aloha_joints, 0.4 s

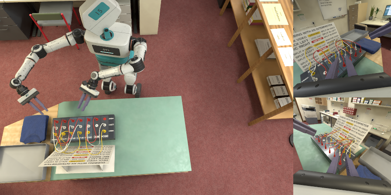R joints 89 57 -78 55 -45 67 -64, 662 -339 198, 50 71 -50, 82 -58 0, 26. L joints 121 8 -115 100 -131 50 96, 597 -94 200, 80 -34 -49, -39 -92 -1, 26. Torso joints 355. Base. Camera 962 401 1507, -37 -3 -93, -15 99 2
[2.116, 0.140, -2.011, 1.748, -2.283, 0.880, 1.676, 0.20, 1.561, 0.988, -1.363, 0.955, -0.781, 1.173, -1.118, 0.20, 0.355, 0.000, 0.000, 0.000]

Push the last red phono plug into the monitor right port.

done
